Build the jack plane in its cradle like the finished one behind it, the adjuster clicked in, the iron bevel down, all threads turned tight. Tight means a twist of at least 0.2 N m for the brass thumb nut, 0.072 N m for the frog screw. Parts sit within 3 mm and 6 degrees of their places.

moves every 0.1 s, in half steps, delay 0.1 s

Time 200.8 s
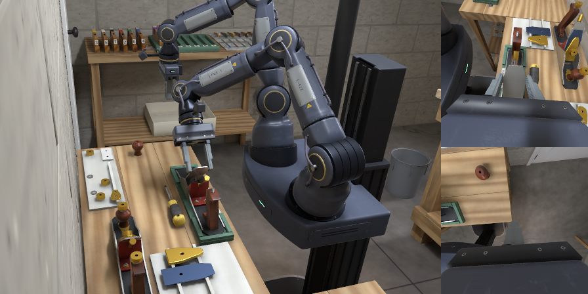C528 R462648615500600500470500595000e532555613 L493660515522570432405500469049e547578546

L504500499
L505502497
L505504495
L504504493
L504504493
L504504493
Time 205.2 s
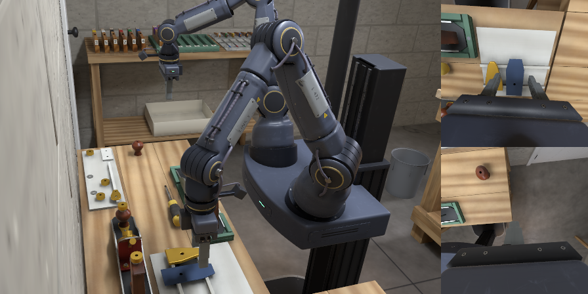C528 R461648615500600500470500595000e532555613 L496674443501600499528499404060e532562488

hold
hold
hold
hold
L502500500500500502494
hold
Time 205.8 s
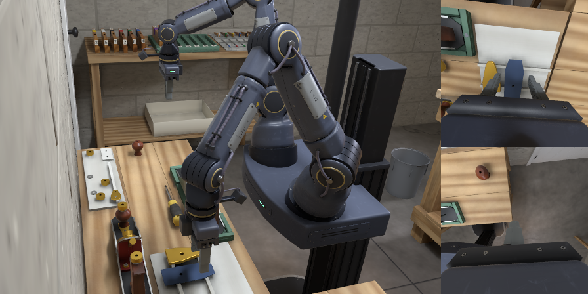C528 R462648615500600500470500595000e532555613 L496675443500600500530500405060e531563487

hold
L502498499
hold
hold
L500508500
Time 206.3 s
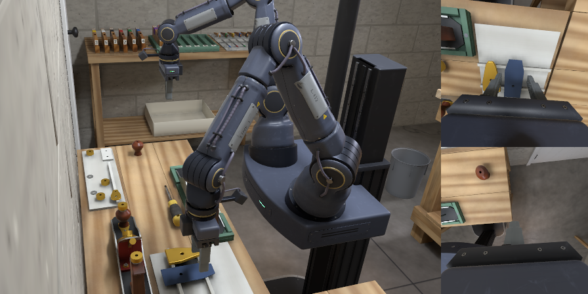C528 R462648615500600500470500595000e532555613 L496675443500600500530500405054e532563487

L498522500
L497532497
L498530500
L500524500
L502520500
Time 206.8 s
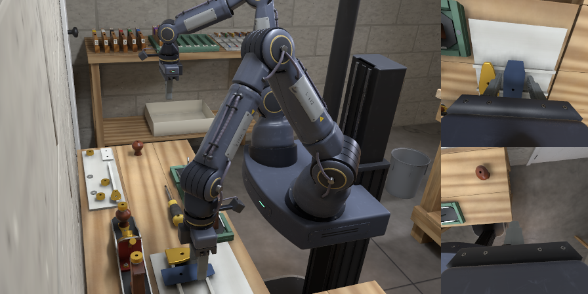C528 R462648615500600500470500595000e532555613 L495681442500600500530500405054e528565486

L502514499
hold
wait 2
L502500500500500500460
L502500500500500500460
L502500500500500500460
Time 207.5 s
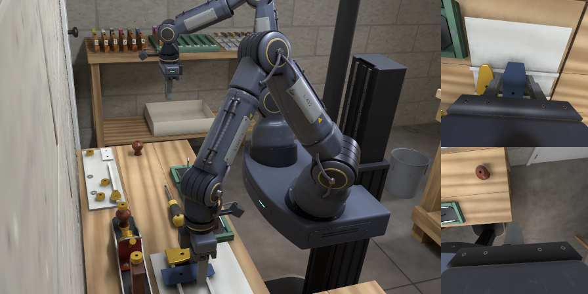C528 R462648615500600500470500595000e532555613 L495684442500600500530500405054e526567485

hold
hold
L502498499500500500490
L502498499500500500490
L502498499500500500490
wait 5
L500474500
